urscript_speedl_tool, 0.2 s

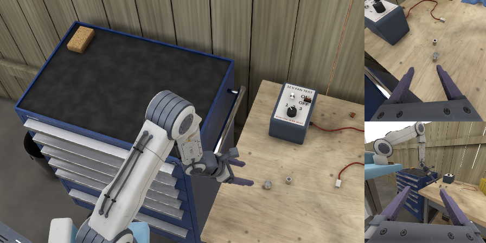R 104 1189 142, -26 7 96, 97 4 26, 80. L 82 1362 706, 63 75 20, 30 0 -95, 60. Camera 1428, -7 83 56, 100 9 0

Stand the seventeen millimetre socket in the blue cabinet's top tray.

speedl(in_tool([0.000, 0.000, 0.000, 0.00, 0.00, 0.00]), a=5) # right
rq_move(0) # right
speedl(in_tool([0.017, 0.024, 0.024, -0.03, 0.00, 0.03]), a=5) # left
rq_move(64) # left
